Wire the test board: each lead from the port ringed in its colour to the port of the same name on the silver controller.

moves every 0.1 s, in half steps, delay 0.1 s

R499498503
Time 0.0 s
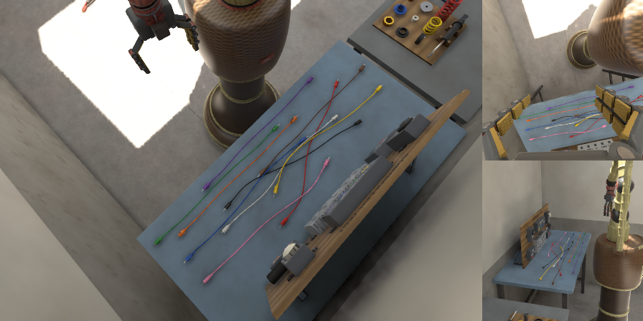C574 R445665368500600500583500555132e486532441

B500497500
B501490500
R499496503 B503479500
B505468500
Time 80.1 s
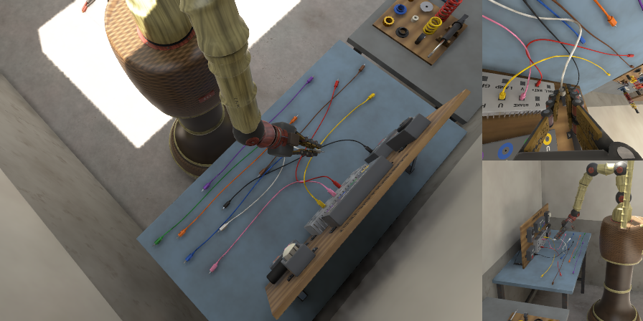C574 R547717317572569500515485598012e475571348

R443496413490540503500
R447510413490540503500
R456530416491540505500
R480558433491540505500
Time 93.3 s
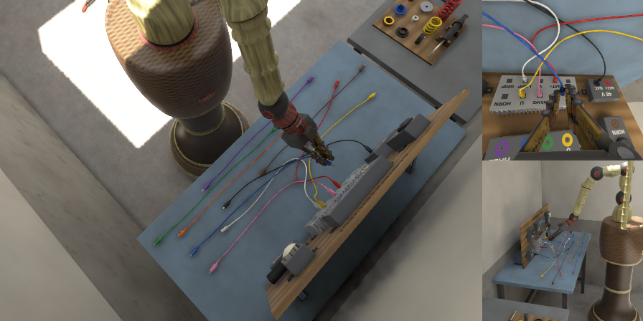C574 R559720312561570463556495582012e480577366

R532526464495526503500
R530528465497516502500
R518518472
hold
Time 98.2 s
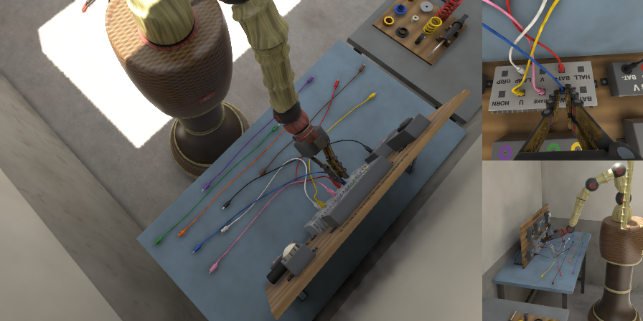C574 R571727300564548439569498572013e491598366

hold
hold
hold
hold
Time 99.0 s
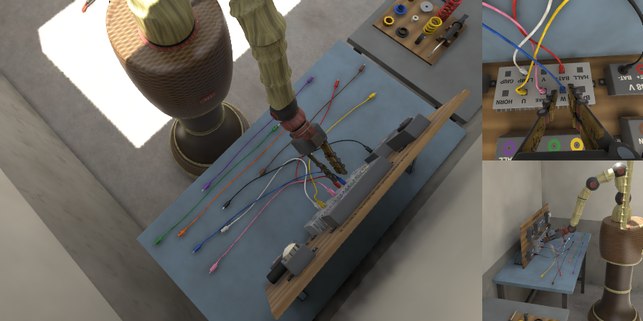C574 R566724305564548440569499573024e488593369

R444458566502478496500
R458458563505468497500
R476464564507460496500
R490468565508458498500
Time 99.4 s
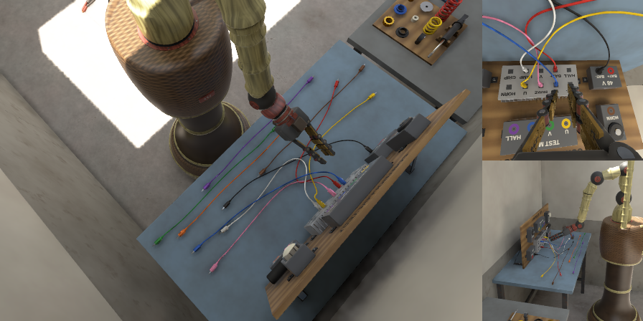C574 R557716318575548455553495585024e479583369

R499480571508456498500
R510490571508456498500
R514502573509456499500
R519508570508458502500
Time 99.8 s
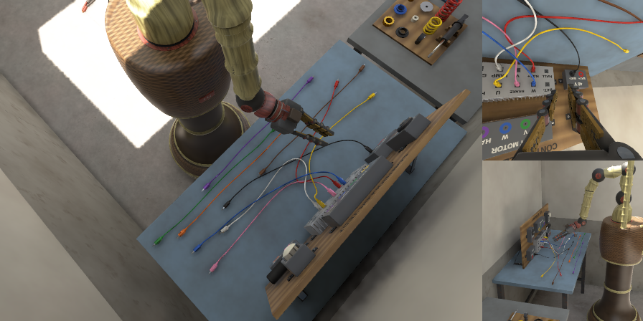C574 R559715332585549481527490596024e477580366

R521512569508458502500
R523514568508456502500
R524514567508456505500
R524516567508456505500
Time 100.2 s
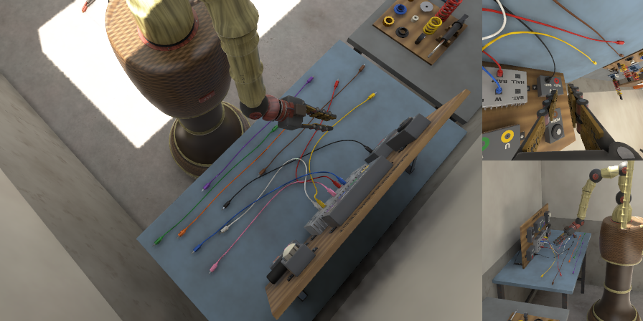C574 R563718346585552508499486599024e481582362

R526516566506456506500
R524518567507456508500
R526516566507458508500
R525516569505458509500
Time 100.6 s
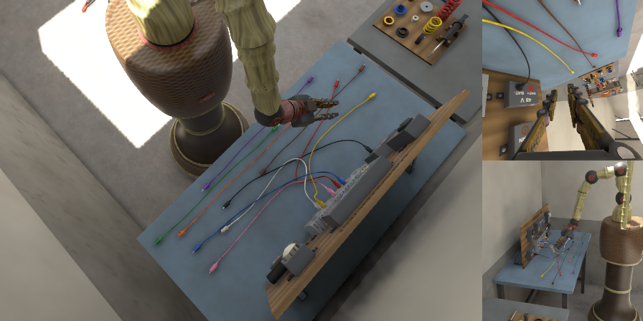C574 R569722359576555535471481594024e489585358

R526516566505458509500
R526516566503458510500
R526516566503458510500
R526514566501458509500
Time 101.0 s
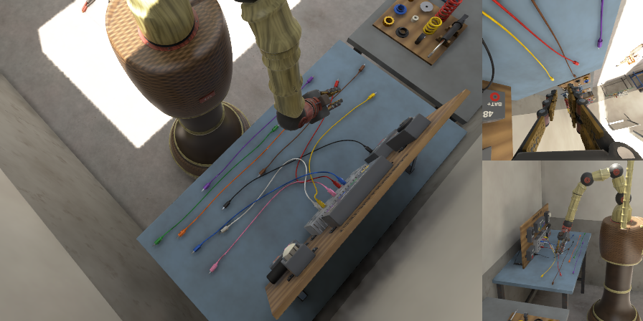C574 R575726372559558556447476582024e499589358

R526516566501458509500
R526520566499458510500
R525526564499460510500
R525530560499460510500
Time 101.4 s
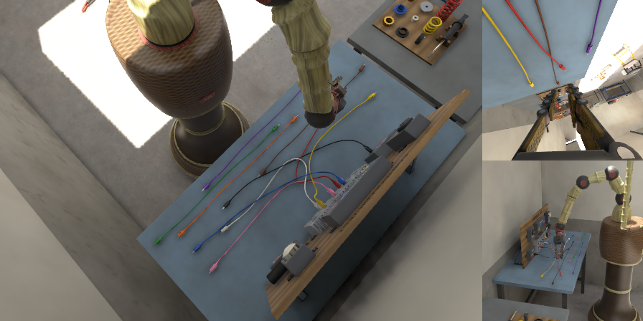C574 R580731386537562569428472563024e512594361

R522536555497460511500
R520544549496460509500
R515550540495464508500
R511556530497472507500
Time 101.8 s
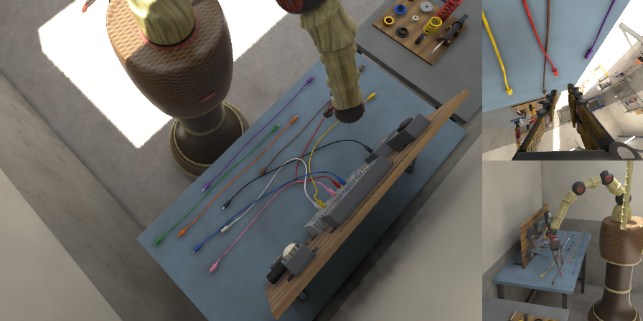C574 R585741396512565575416467542024e524606366

R507542519498482504500
R501522509
Re527498495
R496494500
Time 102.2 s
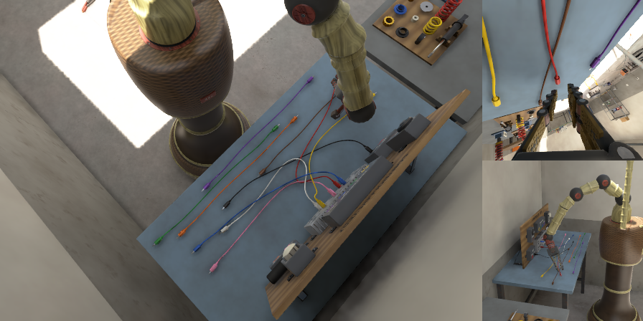C574 R586747398504566575413466535024e528612367

hold
hold
hold
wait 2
R496494500
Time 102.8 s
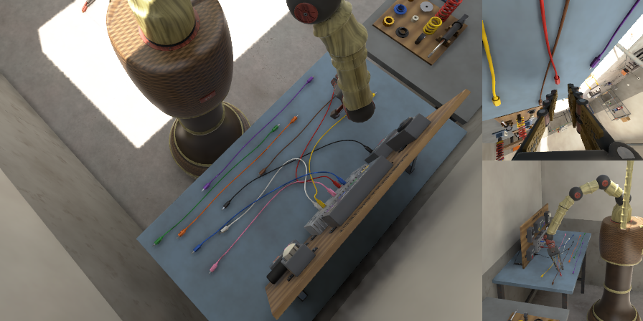C574 R586747398505566575413466536024e529612367

Re512498497
hold
R497496502
hold
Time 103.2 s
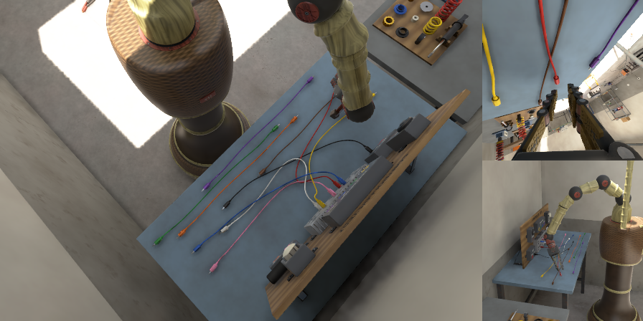C574 R586747398505566575413466536024e529611367

R498498501
R498512501500498500500
R499524498500496500500
R499530498
R499526498
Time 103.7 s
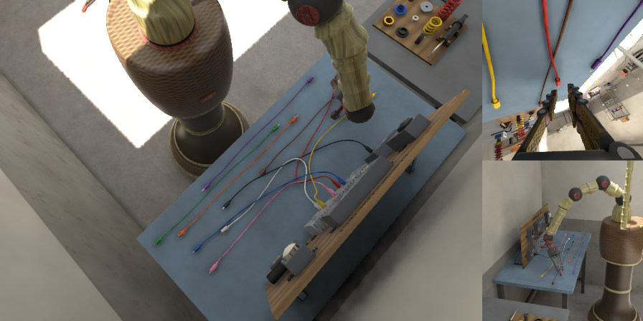C574 R586750398503566575413465534024e530616366

R498520501
R497512502499500498476
R497508502
R497504499
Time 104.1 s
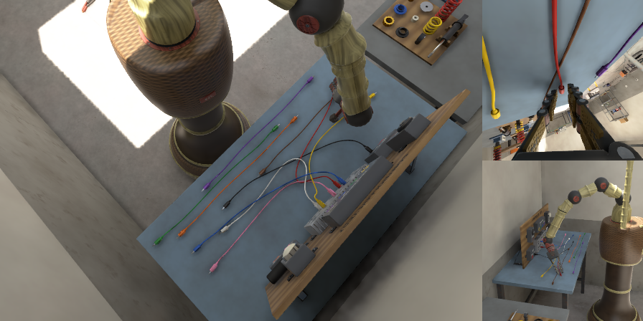C574 R586755398503566575412466534024e531619366

hold
R496500500
hold
hold
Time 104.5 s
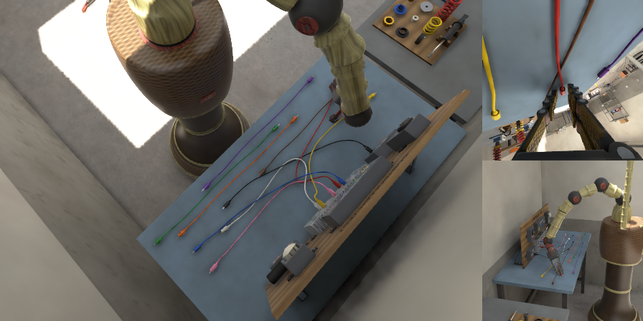C574 R586755398504566575412466534023e531619366

hold
hold
hold
hold
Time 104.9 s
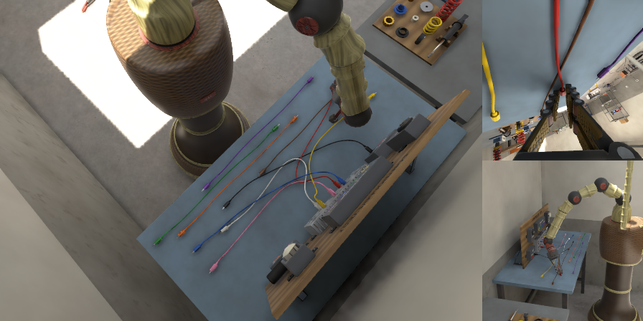C574 R586755398503566575412466534013e531620366

hold
R495478496499506498500
R493458492499514498500
R493444488498526497500
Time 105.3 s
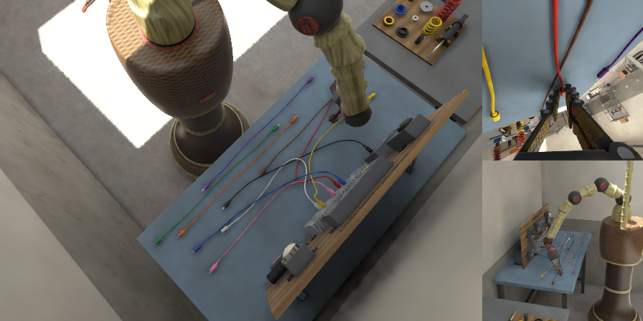C574 R586754397506566575413466536012e529615366

R490448487497534495500
R491454482497540495500
R496460474497540495500
R501466467497540495500
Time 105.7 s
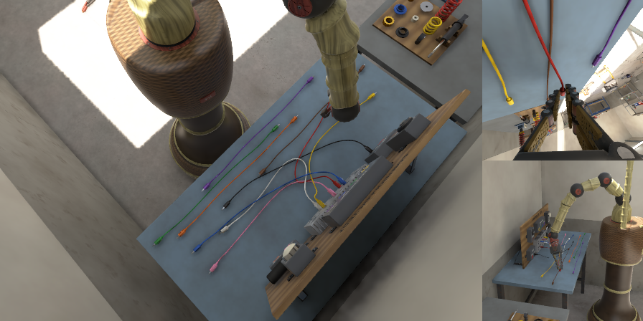C574 R585744394525567569424470557012e522601365

R504472465494540494500
R503476463495542496500
R503478463495542496500
R505480462493542497500
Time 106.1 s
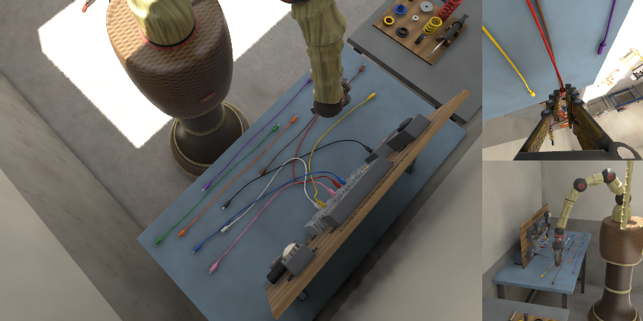C574 R586739387546568557442474577012e515594365

R507482461492542495500
R508484460492540495500
R507486461493540497500
R509486462492542498500
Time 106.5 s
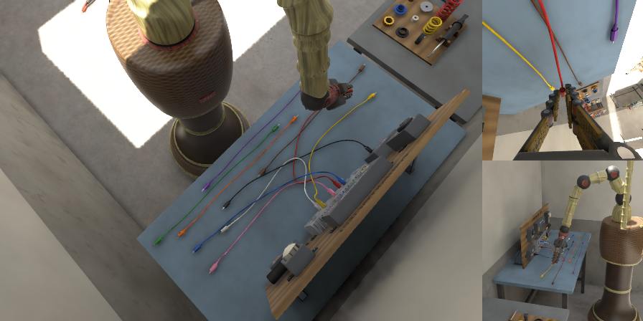C574 R588736379562569538466480592012e510590369

R509486462492542498500
R511486461492542498500
R512488462493542500500
R512490462491542501500
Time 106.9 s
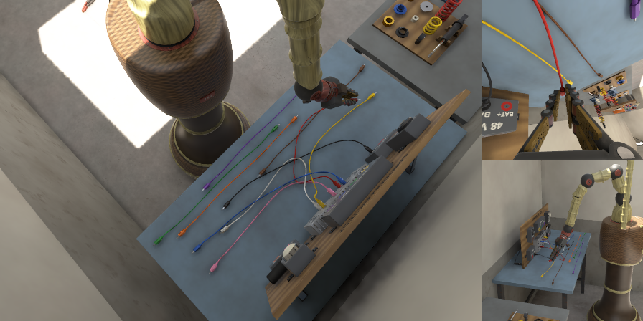C574 R591734371570569516493484599012e506588375

R512490462491542501500
R516490460491542501500
R517492462492542502500
R518494461492542502500
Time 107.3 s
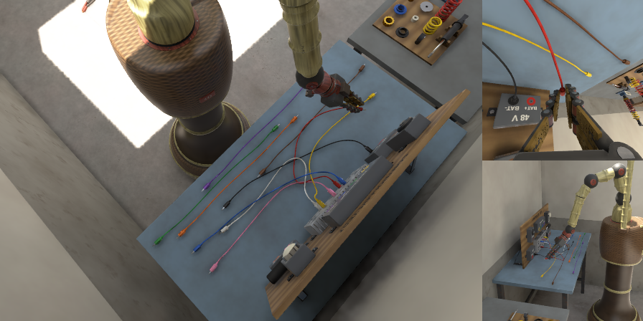C574 R594733363571570492522489597012e504588382

R519496463492542502500
R520498464492542502500
R520500464492542502500
R523506465492542502500
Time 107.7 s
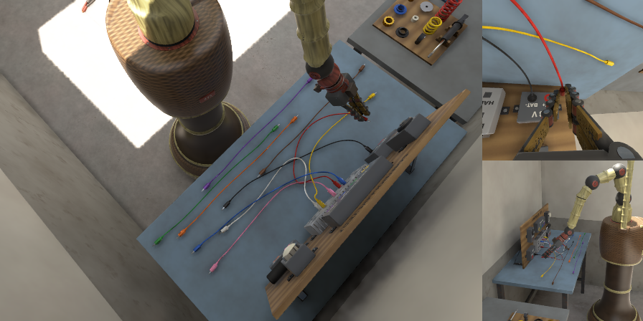C574 R598733355564571469549494587012e509590387

R523510465493540504500
R527516463495530503500
R527518460497518502500
R518512472
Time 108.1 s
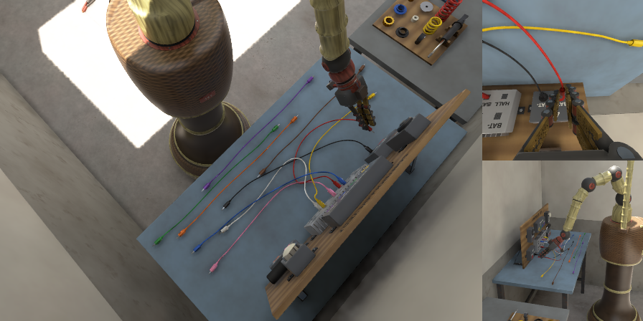C574 R603737348552571453568499573012e520595388

R506500487
hold
hold
hold
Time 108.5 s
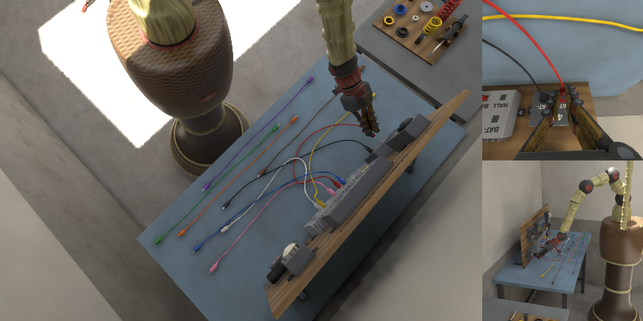C574 R605738345552570451569499572012e520596387

R500496500500502500500
R504496495501502497500
R506496491501504497500
R507496489
